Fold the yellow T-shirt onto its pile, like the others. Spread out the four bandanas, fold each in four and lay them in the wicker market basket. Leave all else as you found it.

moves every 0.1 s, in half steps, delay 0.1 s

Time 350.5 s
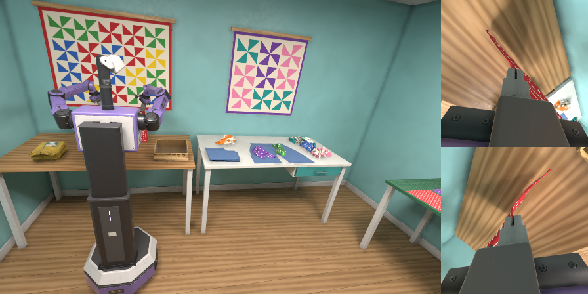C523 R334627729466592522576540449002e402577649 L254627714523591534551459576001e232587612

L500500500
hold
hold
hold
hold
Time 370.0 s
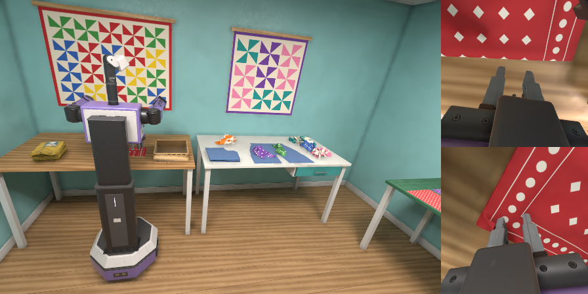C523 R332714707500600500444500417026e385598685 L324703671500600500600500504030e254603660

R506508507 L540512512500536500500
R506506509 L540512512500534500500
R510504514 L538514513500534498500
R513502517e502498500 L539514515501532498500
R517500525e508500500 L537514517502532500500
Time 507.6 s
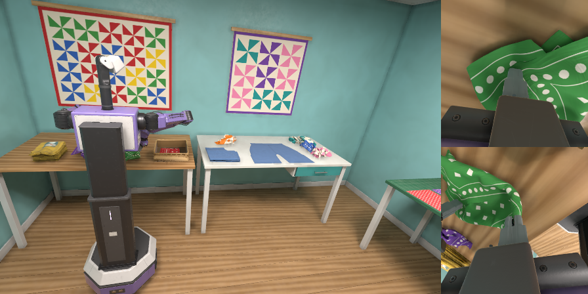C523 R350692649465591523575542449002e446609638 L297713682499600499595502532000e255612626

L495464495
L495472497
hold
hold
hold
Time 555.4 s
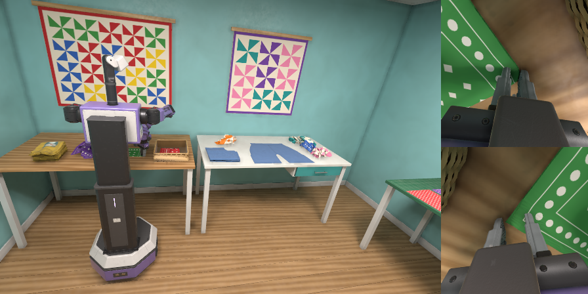C523 R341716716497600495444494417033e402613685 L348717677494600504582508443014e284615660

L493504504488500486500
L493504504488500485494
L491506506490498486494
L491506506493498489500
L491508504497500495495
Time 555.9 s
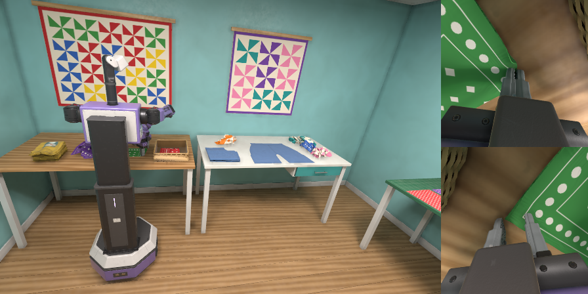C523 R341716716497600495444494417033e402613686 L346717678503600498582496443002e277616661

hold
L496506501
hold
hold
L496506501508498506500
L496504501518498512500
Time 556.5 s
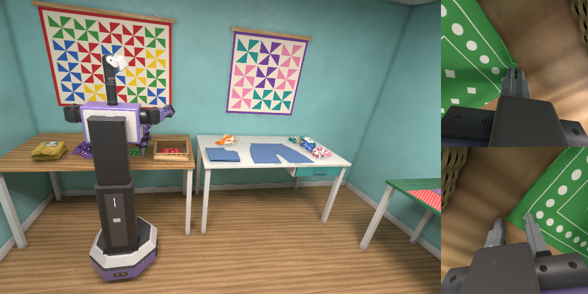C523 R341716716497600495444494417033e402613686 L346717679506600497582494443002e275617661

L498502500525498518500
L498502500527498518500
L500500500520498514500
hold
hold
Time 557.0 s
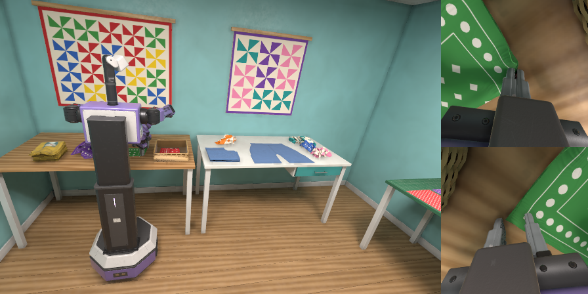C523 R341716716497600495444494417033e402613686 L346717679495599513583512445002e282612660

hold
hold
R500504500
R500506500
R500510500
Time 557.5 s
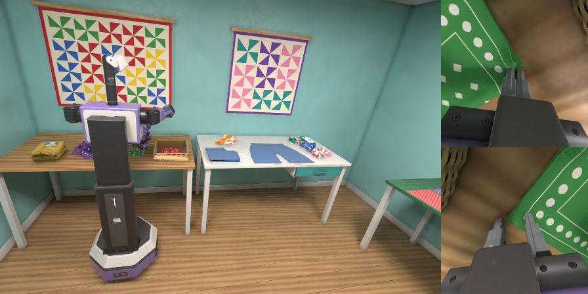C523 R341717716497600495444494417033e402613686 L345717679494599513583512445002e282612660

R500508500
R500510498
hold
hold
R500508498500498500496
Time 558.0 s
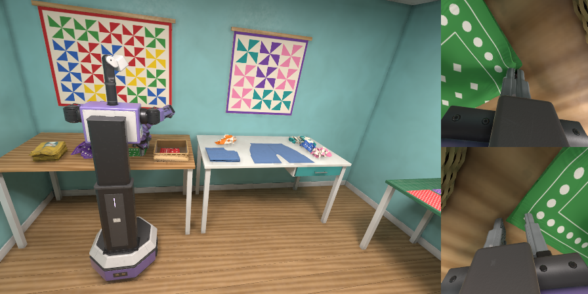C523 R341717716497600495444494417033e402613685 L345717678494599514583512445002e282612660

hold
R497508497498500500494 L500502502
R497508495
R497506497501500498497
R497506495507500494500
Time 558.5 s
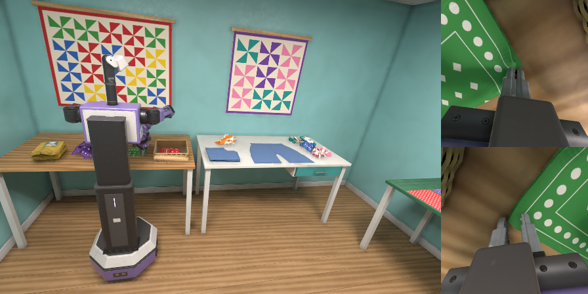C523 R341717715496600494444493417020e402613685 L346717679494599513583512445002e283612660

R497506495514500490495
R496508493519500487500
R499508494521500486497
R497508495519500487500
R499510494515500488494
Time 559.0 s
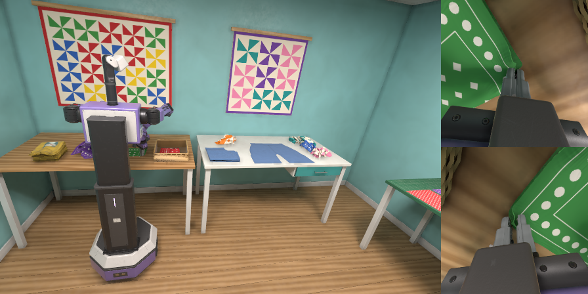C523 R340717714504600506444507417012e399610686 L346717679494599513583512445002e283612660

R496510493510500491494
R496510493
hold
hold
hold
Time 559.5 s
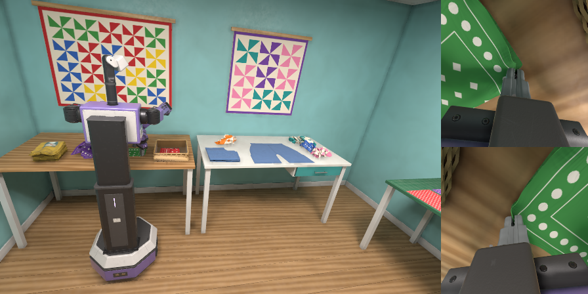C523 R339717713508599513445515418003e396609687 L346717679494599513583512445002e283612660

R501510496
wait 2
R499508496494500501500 L499500502
R499508496491500504500
R497504497483500506500 L496496501498498499500
R495500497478502510500 L496492499
R493490498472504511500 L491482498498498499500
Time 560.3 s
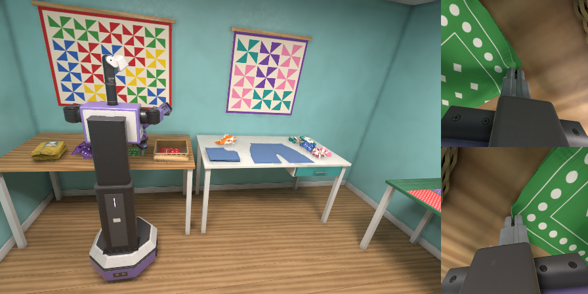C523 R339717713506599508444510418003e397609686 L345717679494599513583512445002e282612660

R489480497468506512500 L489476497500496498500
R480466495475512506500 L479464497503490495500
R472456495485518498500 L469456493506486492500
R463450493492520494500 L461450493508484490500
R459448492496520491500 L456450490508484490500
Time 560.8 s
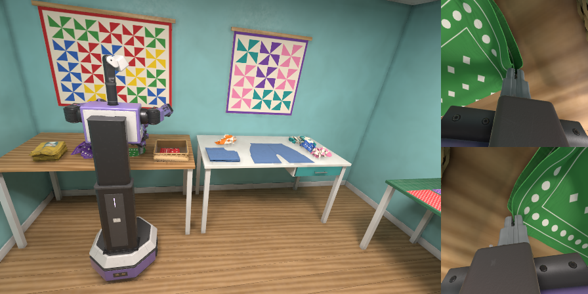C523 R335711712501599489437492423003e396610686 L341710678497599514587509451002e274605661

R456450490496522491500 L456450490508482492500
R457448492498524490500 L459448492508480492500
R461448491498526490500 L461448493511476493500
R461446491499528490500 L461448493511474493500
R459448492499532488500 L458450490511470493500
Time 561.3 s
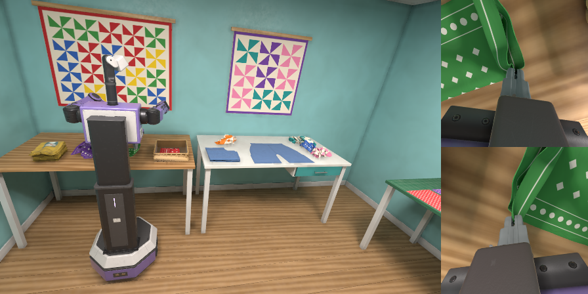C523 R327700711505599486426494433003e390605687 L333699676502598520593506463002e263597661

R454454491499534488500 L454454491510468491500
R450464490499536490500 L450462490510464491500
R448472489498536492500 L448472490510462491500
R446480489498538492500 L446482489510462491500
R446486489498538492500 L446486489510462491500
